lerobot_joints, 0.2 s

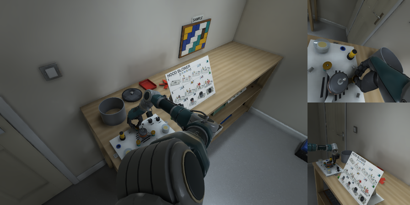R joints -36 45 46 71 90 -65 -66, 228 -614 936, -5 5 -100, 98 17 -4, 6, tips 15 40 121, 23 60 125, 7 62 125, -10 41 62, -21 40 56. Torso joints 902. Base. Head -83 43. Camera 59 -87 1629, 9 -73 -68, -99 -12 0
{"j1.pos": -35.8, "j2.pos": 44.8, "j3.pos": 45.8, "j4.pos": 70.5, "j5.pos": 89.9, "j6.pos": -64.8, "j7.pos": -66.3, "grip.pos": 6, "thumb_x.pos": 15.0, "thumb_y.pos": 39.7, "thumb_z.pos": 121.5, "index_x.pos": 23.1, "index_y.pos": 60.0, "index_z.pos": 124.7, "middle_x.pos": 6.7, "middle_y.pos": 61.5, "middle_z.pos": 124.8, "ring_x.pos": -9.7, "ring_y.pos": 40.7, "ring_z.pos": 61.9, "little_x.pos": -21.5, "little_y.pos": 39.9, "little_z.pos": 55.9, "t1.pos": 902.1, "forward.pos": 0.0, "left.pos": 0.0, "turn_left.pos": 0.0, "pan.pos": -83.0, "tilt.pos": 42.8}

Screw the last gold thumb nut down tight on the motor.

{"j1.pos": -25.9, "j2.pos": 52.4, "j3.pos": 37.1, "j4.pos": 54.1, "j5.pos": 96.1, "j6.pos": -80.9, "j7.pos": -95.0, "grip.pos": 27, "thumb_x.pos": 15.0, "thumb_y.pos": 24.8, "thumb_z.pos": 124.4, "index_x.pos": 24.1, "index_y.pos": 66.5, "index_z.pos": 125.8, "middle_x.pos": 6.3, "middle_y.pos": 66.2, "middle_z.pos": 125.5, "ring_x.pos": -9.7, "ring_y.pos": 40.6, "ring_z.pos": 63.0, "little_x.pos": -21.3, "little_y.pos": 39.9, "little_z.pos": 58.4, "t1.pos": 901.8, "forward.pos": 0.0, "left.pos": 0.0, "turn_left.pos": 0.0, "pan.pos": -82.9, "tilt.pos": 42.8}
